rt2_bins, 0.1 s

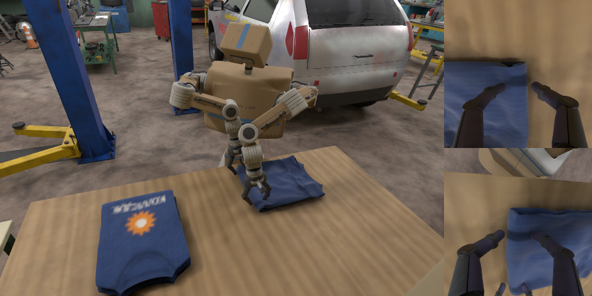R 305 44 814, 3 23 -97, -53 83 18, 46, tips 0 -31 146, 0 31 147. L 469 143 816, -3 19 -98, 53 -83 -18, 44, tips 0 31 146, 0 -29 147. Base. Camera 1175 157 1574, -79 -19 -59, -25 97 2

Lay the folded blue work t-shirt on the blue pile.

0 128 128 125 128 128 128 162 128 128 128 128 128 128 128 128 125 128 128 128 165 128 128 128 128 128 128 128 128 128
